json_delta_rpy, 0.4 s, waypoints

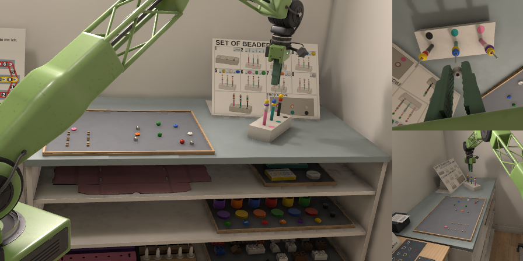R 1013 -329 171, -1 0 -100, -100 -3 1, 14. Base. Camera -543 -702 579, 86 36 -35, 41 -91 8

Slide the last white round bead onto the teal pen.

{"arm": {"position": {"x": 2.9, "y": -4.0, "z": -2.0}, "rotation": {"roll": -0.2, "pitch": -0.2, "yaw": 0.0}, "grip": 0.12}, "base": {"forward": 0.2, "left": -0.3, "turn_left": 0.0}}
